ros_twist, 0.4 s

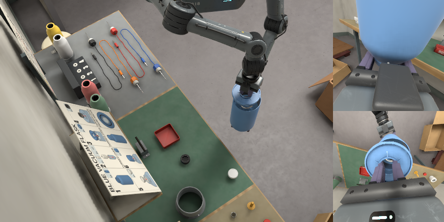R 448 107 326, -1 -2 -100, 55 83 -2, 24. L 462 110 34, 92 -39 0, -39 -92 0, 68. Camera 1210 -149 1627, -48 -6 -88, 5 100 -9

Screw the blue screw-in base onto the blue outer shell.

right_twist: {linear: {x: 0.012, y: 0.018, z: -0.020}, angular: {x: 0.01, y: 0.00, z: 0.08}}
right_gripper: {position: 0.040}
left_twist: {linear: {x: -0.002, y: -0.002, z: 0.001}, angular: {x: 0.00, y: 0.00, z: 0.00}}
left_gripper: {position: 0.059}
